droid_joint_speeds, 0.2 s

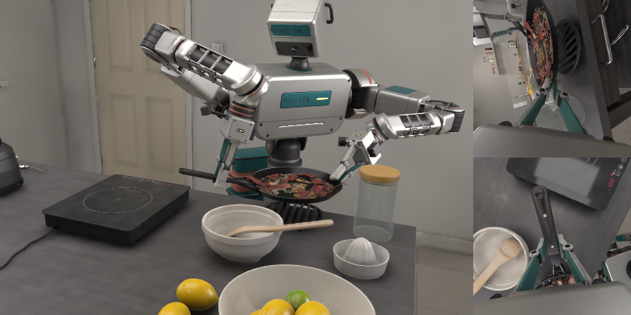R joints -18 131 27 107 -101 102 103, 511 -475 982, -6 -28 -96, -98 18 0, 26. L joints 94 26 -89 113 -142 37 -74, 567 -134 960, 35 -84 -42, 9 47 -88, 8. Torso joints 199. Camera 1549 -882 1387, -88 38 -29, 40 92 2

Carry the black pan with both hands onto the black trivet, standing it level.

[-0.11, -0.02, 0.02, 0.03, -0.03, -0.10, 0.12, 1.00, -0.09, 0.02, -0.02, -0.02, -0.08, -0.05, 0.01, 1.00, -0.003]
